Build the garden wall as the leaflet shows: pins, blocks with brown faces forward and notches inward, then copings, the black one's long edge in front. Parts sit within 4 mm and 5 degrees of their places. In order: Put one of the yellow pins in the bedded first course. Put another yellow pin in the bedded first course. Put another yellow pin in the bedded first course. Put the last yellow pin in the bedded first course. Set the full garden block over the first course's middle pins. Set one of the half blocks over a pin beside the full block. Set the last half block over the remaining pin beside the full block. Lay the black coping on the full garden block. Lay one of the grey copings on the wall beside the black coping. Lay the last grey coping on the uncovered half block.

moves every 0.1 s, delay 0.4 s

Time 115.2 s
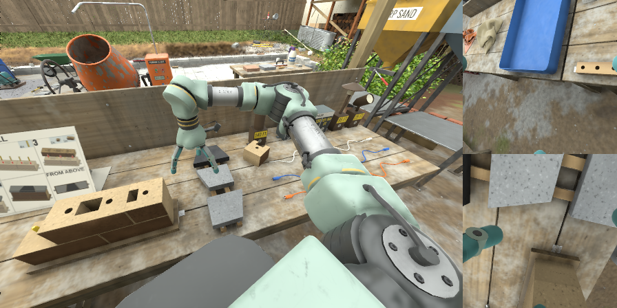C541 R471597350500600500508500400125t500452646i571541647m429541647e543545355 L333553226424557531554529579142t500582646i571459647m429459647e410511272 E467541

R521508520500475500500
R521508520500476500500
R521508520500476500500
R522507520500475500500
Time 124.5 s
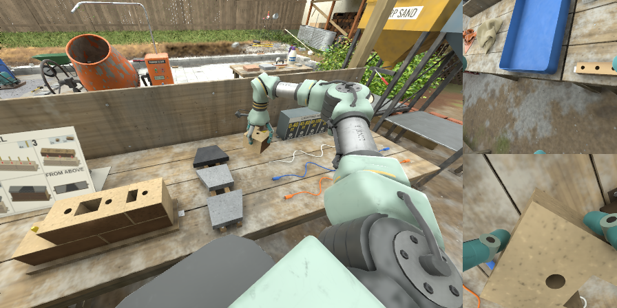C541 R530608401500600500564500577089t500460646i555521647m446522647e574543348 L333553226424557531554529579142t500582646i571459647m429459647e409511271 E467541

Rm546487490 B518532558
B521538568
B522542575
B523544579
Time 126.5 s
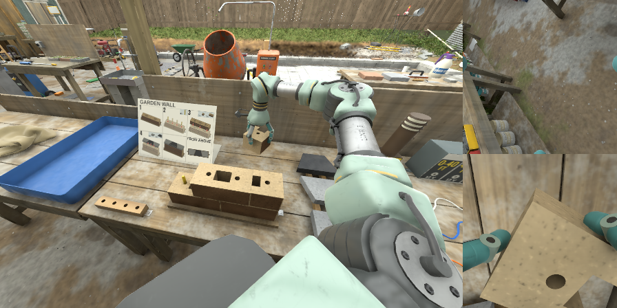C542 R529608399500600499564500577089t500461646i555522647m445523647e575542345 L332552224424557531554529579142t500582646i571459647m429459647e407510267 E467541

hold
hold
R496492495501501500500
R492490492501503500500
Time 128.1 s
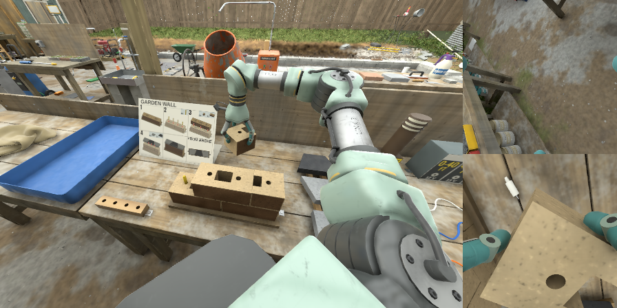C542 R501593381500600499587500549089t500460646i554522647m445523647e563535347 L332552224424557531554529579142t500582646i571459647m429459647e407509267 E467541

R443478461500521499500
R443482461500521499500
R443489461500521500500m548488490
R444496461501521500500
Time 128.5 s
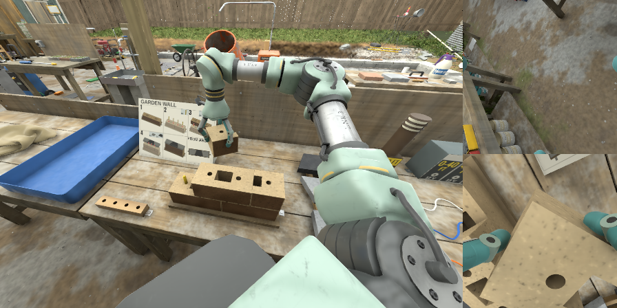C542 R482585369500600499596500528089t500460646i554522647m445523647e550530348 L333553224424557531554529579142t500582646i571459647m429459647e407509267 E467541

R448504463501520500500
R454509467501517500500
R463511473500514500500
R472512479500511500500
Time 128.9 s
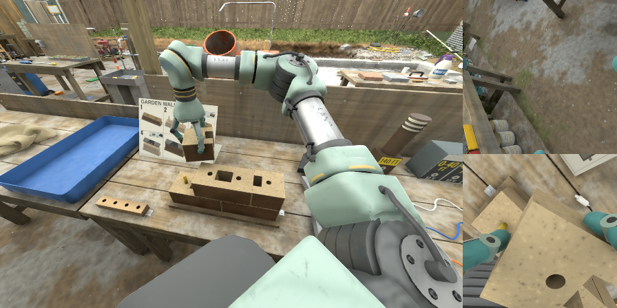C542 R463582356501600499600499503089t500460646i555522647m446523647e533528347 L333553224424557531554529579142t500582646i571459647m429459647e408509267 E467541

R482510486500507500500
R490508491500504500500
R496502496500502500500
hold
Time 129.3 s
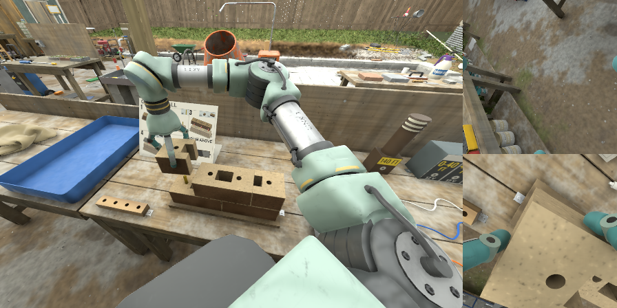C542 R450586348501600500599499487089t500460646i555522647m446523647e522531346 L333553224424557531554529579142t500582646i571459647m429459647e408509267 E467541

R501495499
hold
hold
Ri453488490
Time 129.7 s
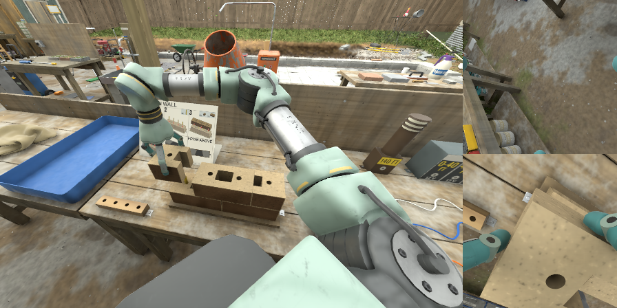C542 R446591345501600499598499481089t500461646i555522647m446523647e516534345 L333553224424557531554529579142t500582646i571459647m429459647e408509267 E467541

hold
R502494497
R503492496
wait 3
Rt500509498
hold
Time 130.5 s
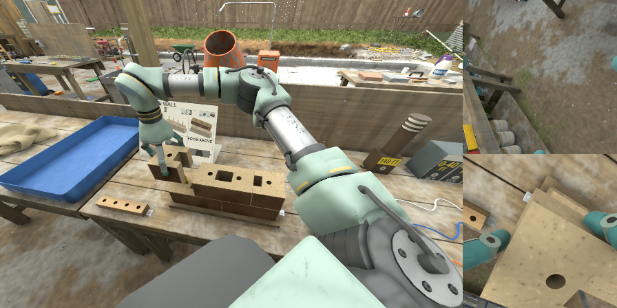C542 R446590344500600499598499481089t500461646i555522647m446523647e516534345 L333553224424557531554529579142t500582646i571459647m429459647e408509267 E467541

R502495498i452488490
R505497498
R509499498
R515502498500501500500
R519504497
R519506497500501501500
R515508497
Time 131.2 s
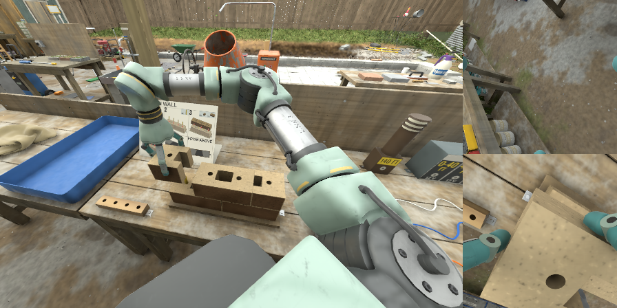C542 R447590344501600499598499481089t500460646i554522647m446523647e518534346 L333553224424557531554529579142t500582646i571459647m429459647e408509267 E467541

R509509498m549487490
R504511498
R502514499
R501518498
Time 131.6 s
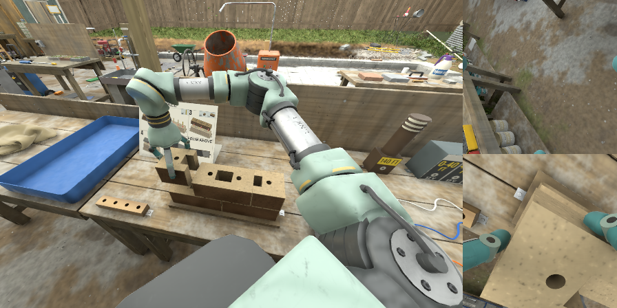C542 R452594344499600500598501480089t500461646i554522647m446523647e523537348 L333553224424557531554529579142t500582646i571459647m429459647e408509267 E467541

R502519498
R502516498
R502511499
R501506499
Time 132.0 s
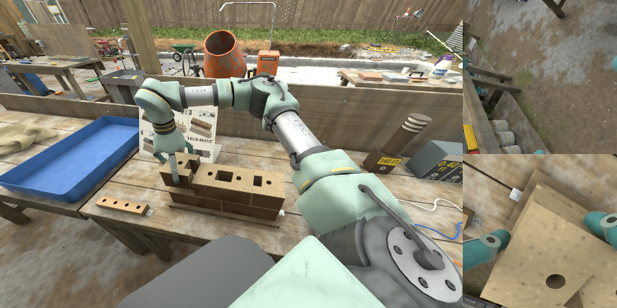C542 R453600344499600499598501480089t500460646i555522647m446523647e524541349 L333553224424557531554529579142t500582646i571459647m429459647e408509267 E467541

hold
hold
hold
hold
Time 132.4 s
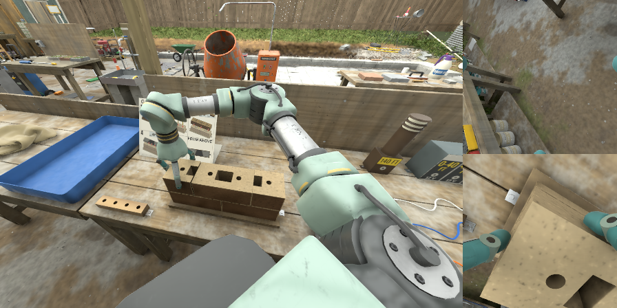C542 R453607343499600499598501480089t500461646i554522647m445523647e524545349 L333553224424557531554529579142t500582646i571459647m429459647e408509267 E467541

Rt500500499i474494499m527494499
Rt500473499i504502502m496502502
Rt500472498i502501502m498501502
Rt500472497i501501502m499501502
Rt500487499i502502501m497502501
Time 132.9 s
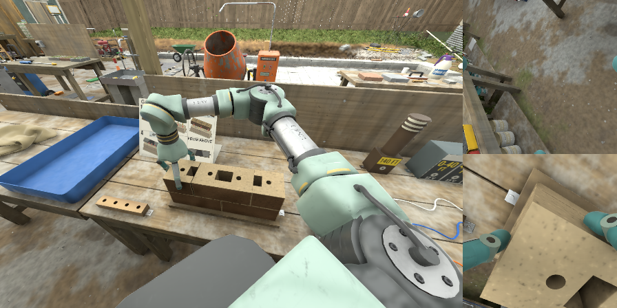C542 R453607344499600500598500480089t500460646i555522647m445523647e524545350 L333553224424557531554529579142t500582646i571459647m429459647e408509267 E467541

R501503499t500497501i504503501m494504500
Rt500503502i506504500m492505499
Rt500504502i507508499m492508499
Rt500503501i507511498m493510498
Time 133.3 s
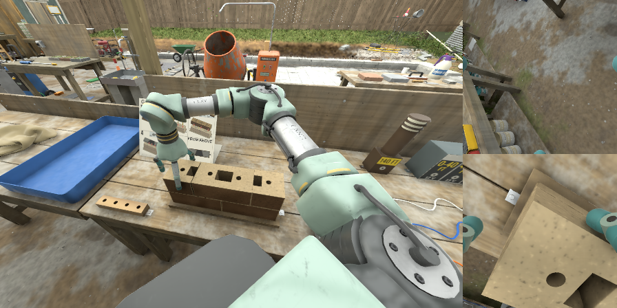C542 R453606344499600500598500480113t500431644i558523649m443524649e524545350 L333553224424557531554529579142t500582646i571459647m429459647e408509268 E467541

R502499499i507511498m494510498
Ri506508498m496507498
Ri503505498
Rm499502499
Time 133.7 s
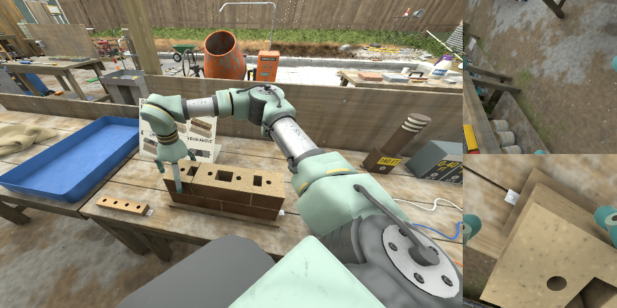C542 R453607344500600499598500480126t500432646i564530649m434531649e524545350 L333553224424557531554529579142t500582646i571459647m429459647e408510268 E467541

hold
Rm500501500
R500499500
hold
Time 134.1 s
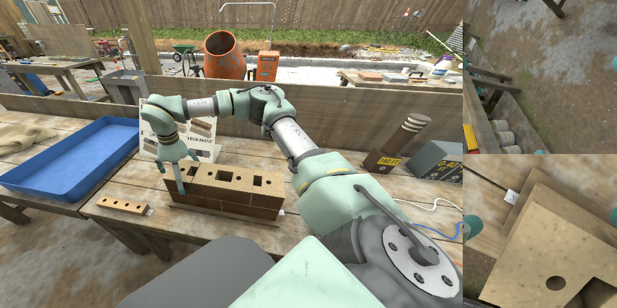C542 R453607344500600499598500480137t500433647i570540647m429540647e524545350 L333553224424557531554529579142t500582646i571459647m429459647e408510268 E467541

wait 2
R501495499
R501491499t500501500
R501482499
R501475499
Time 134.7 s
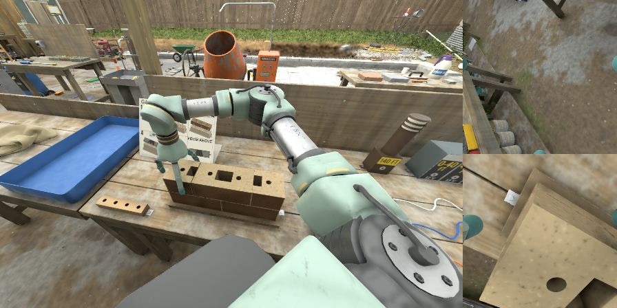C542 R453607344500600499598500480138t500433647i571540646m429541647e524545350 L333553224424557531554529579142t500582646i571459647m429459647e408509268 E467541

R502470500
R506469501
R518474504
R532480508e529494504
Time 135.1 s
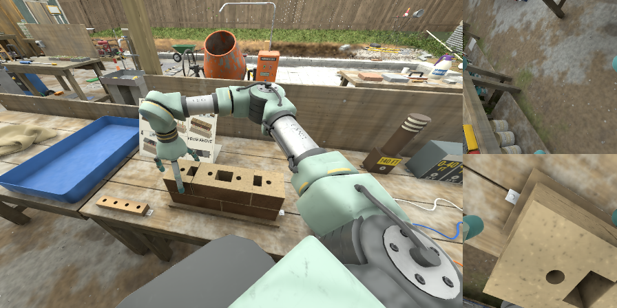C542 R453603344500600499598500480137t500434646i571540646m429541647e524543349 L333553224424557531554529579142t500582646i571459647m429459647e408509268 E467541

R548488513e545499506
R560495517
R567499518
R569500518
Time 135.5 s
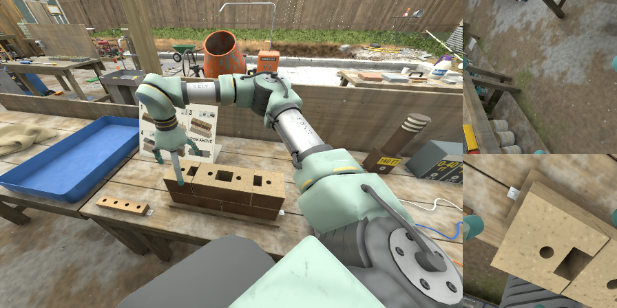C542 R456595345500600500598500480137t500434646i571540646m429541647e526538349 L333553224424557531554529579142t500582646i571459647m429459647e408510268 E467541

R569500518
R569500519
R569500519
R568499519
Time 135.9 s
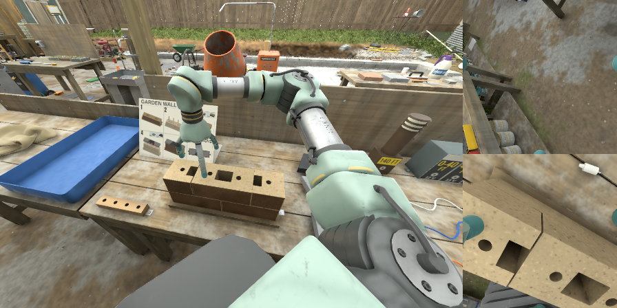C542 R475593350499600500598501480137t500434646i571540646m429541647e543537351 L333552224424557531554529579142t500582646i571459647m429459647e408509268 E467541

R568500518
R568501518
R568505517
R567509518
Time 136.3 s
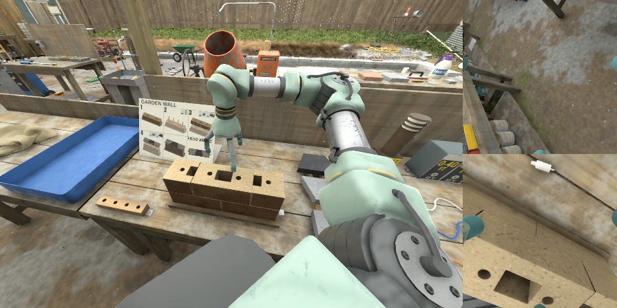C542 R501593358499600500598501480137t500434646i571540646m429541647e571539346 L332552224424557531554529579142t500582646i571459647m429459647e407509268 E467541

R565515517
R564519517
R564521517
R564522517
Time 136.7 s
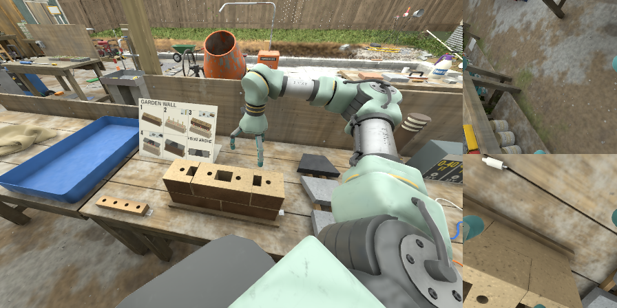C542 R524595364499600499598501480137t500434646i571540646m429541647e590542338 L332552224424557531554529579142t500582646i571459647m429459647e407510268 E467541

R564522517
R564522517
R564522517
R564522517
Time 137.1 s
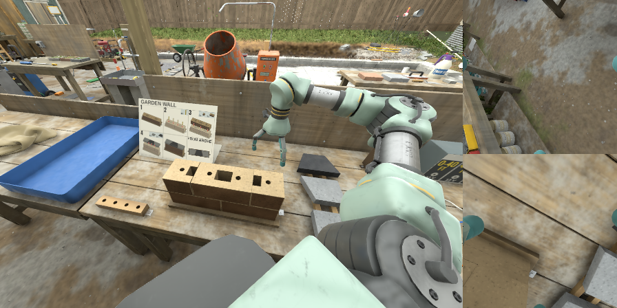C542 R546602370499600499598501480137t500434646i571540646m429541647e603548329 L332552225424557531554529579142t500582646i571459647m429459647e407510268 E467541

R564521516
R563521517
R561520516
R557519515501500499500
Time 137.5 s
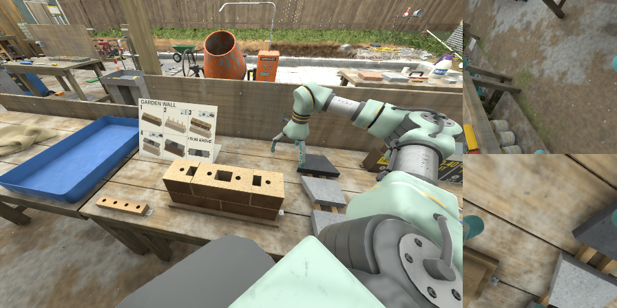C542 R567610376499600499598501480137t500434646i571540646m429541647e611553321 L332552225424557531554529579142t500582646i571459647m429459647e407510268 E467541

R545515511
R532510508
R516505504
R507501501
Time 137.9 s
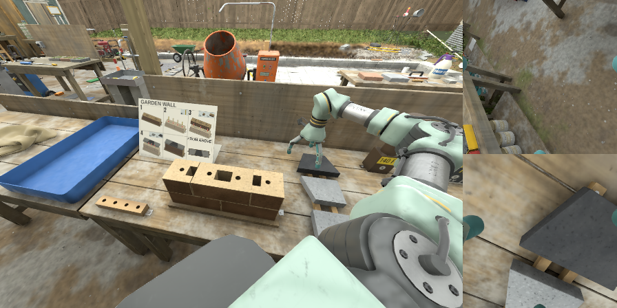C542 R588618382499600499598501480137t500434646i571540646m429541647e615556317 L332552225424557531554529579142t500582646i571459647m429459647e407510268 E467541

hold
hold
hold
hold
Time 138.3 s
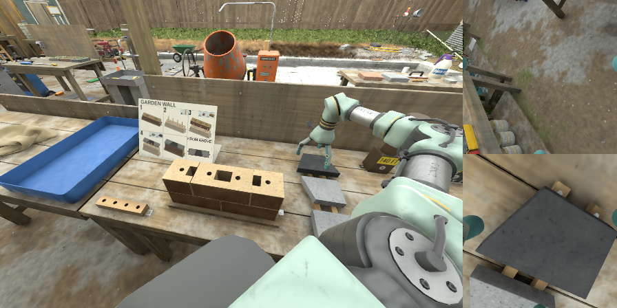C542 R597621385500600500598500480137t500434646i571540646m429541647e615556317 L332552225424557531554529579142t500582646i571459647m429459647e407510268 E467541

R499498498
R498497498
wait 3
R500502498
R499507498
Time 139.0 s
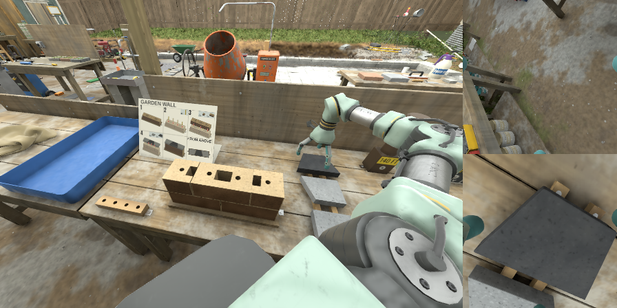C542 R597621385500600500598500480137t500434646i571540646m429541647e615556317 L332552224424557531554529579142t500582646i571459647m429459647e407510268 E467541

R499515498
R499522498
R499526498
R500525498
R500519498
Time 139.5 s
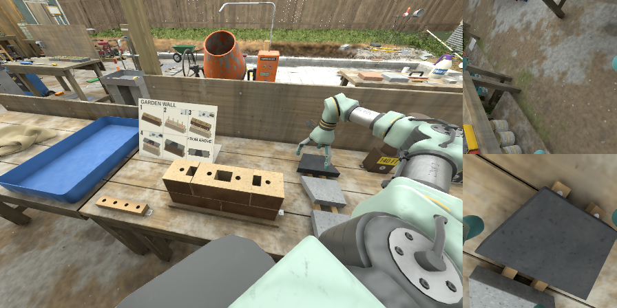C542 R596622384500600500598500480137t500434646i571540646m429541647e615556317 L332552225424557531554529579142t500582646i571459647m429459647e407510268 E467541

R500511498
R500504499
hold
R500499499
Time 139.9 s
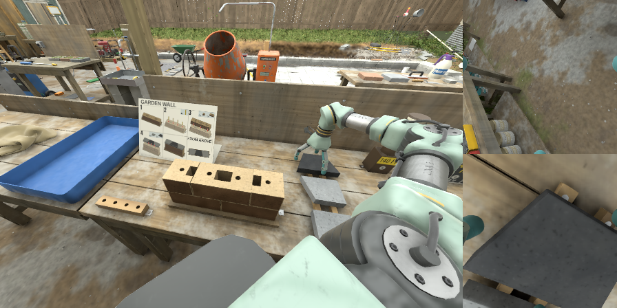C542 R596631384500600500598500480137t500434646i571540646m429541647e614557318 L332552225424557531554529579142t500582646i571459647m429459647e407510268 E467541

hold
hold
Rt500501500i492496500m507496500
Rt500505500i489494500m510494500
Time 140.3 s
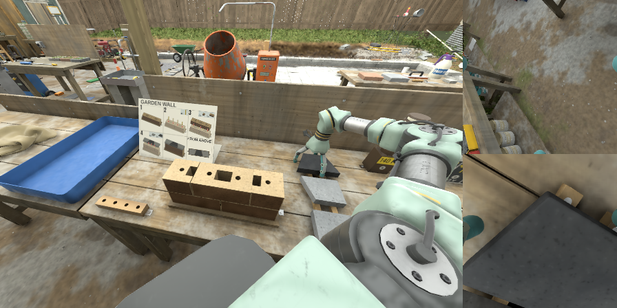C542 R596634384500600500598500480137t500434646i571540646m429541647e614557318 L332552225424557531554529579142t500582646i571459647m429459647e407510268 E467541

Ri490494500m509495499
Ri494496500m498502499
Rt500502500i501501500
Rt500502500
Rt500503500
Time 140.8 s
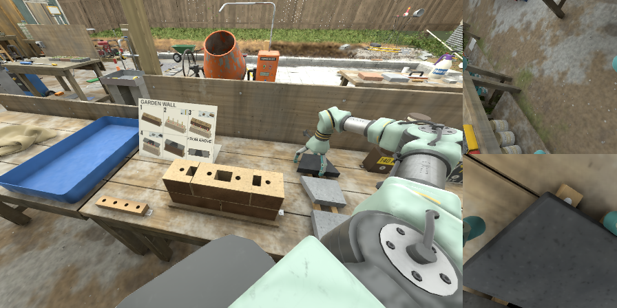C542 R596634384500600500598500480124t500437646i563536646m435536646e614557318 L332552225424557531554529579142t500582646i571459647m429459647e407510268 E467541

R499498498t500504500
Rt500504500
hold
hold
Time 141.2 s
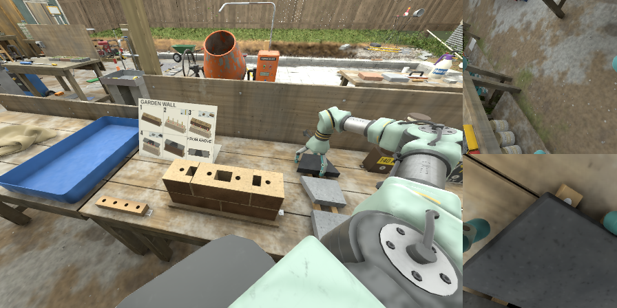C542 R596634384500600500598500480125t500441647i564537646m432539646e614557318 L332552224424557531554529579142t500582646i571459647m429459647e407510268 E467541

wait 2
Rt500494501i497499501m502499501
Rt500498501i486492503m513492504
Rt500512500i470483502m529483504
Rt500527497i455474497m545474499
Rt500527496i452474495m548474497
Ri452476495
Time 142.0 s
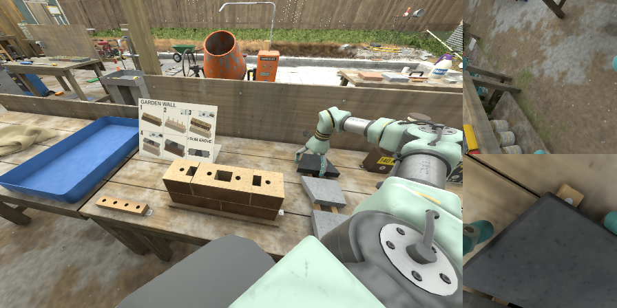C542 R596634384500600500598500480122t500440647i563536647m435538647e614557318 L332552225424557531554529579142t500582646i571459647m429459647e407510268 E467541

Ri452478495
Rm548477497
hold
hold
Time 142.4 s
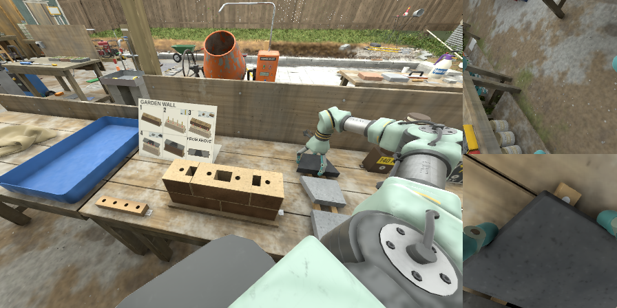C542 R596634384500600500598500480112t500448647i561531647m437533648e614557318 L332552225424557531554529579142t500582646i571459647m429459647e406510268 E467541

hold
R500497499
R500494499i451479495
R500490499
R499484498
R495475497
R489468494i452480494m549479496
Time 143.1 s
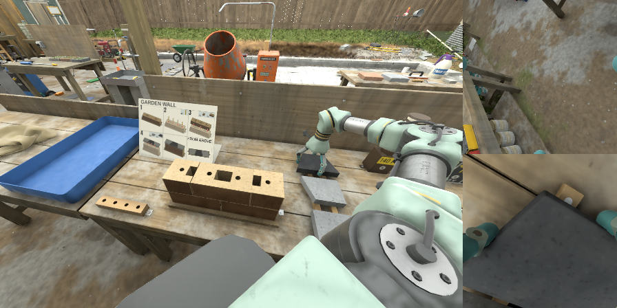C542 R596634384500600500598500480112t500448647i561531647m437533648e614557318 L332552225424557531554529579142t500582646i571459647m429459647e407510268 E467541

R479460490
R470459486
R459460482
R451463478
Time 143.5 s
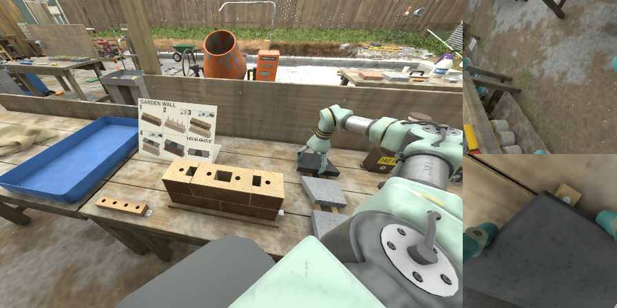C542 R596630383499600500598501480112t500448647i561531647m437532648e615557316 L332552224424557531554529579142t500582646i571459647m429459647e406510267 E467541

R445464475
R442464474i451481494m549480496
R441464473
R441464473e483486520 Le502502504
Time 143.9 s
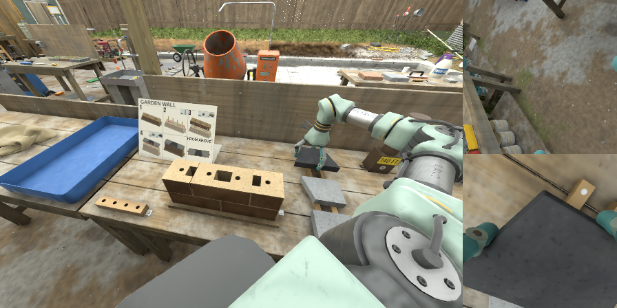C542 R585618379499600500598501480112t500448647i561531647m437532648e616556315 L332552224424557531554529579142t500582646i571459647m429459647e406510267 E467541

R441464473
R441465473
R441466472
R440469471
